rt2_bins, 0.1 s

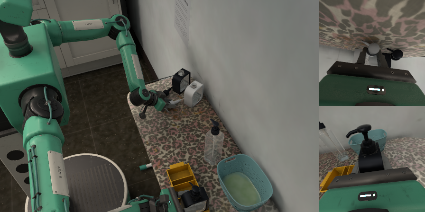R 482 -534 830, 98 -4 -21, -4 -100 -2, 50. L 596 17 753, 75 13 -65, -18 98 -1, 31. Base. Camera 235 -1018 1882, 19 67 -72, 94 -34 -6

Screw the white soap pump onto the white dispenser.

0 128 128 123 127 128 128 163 125 128 134 127 131 128 205 128 128 128
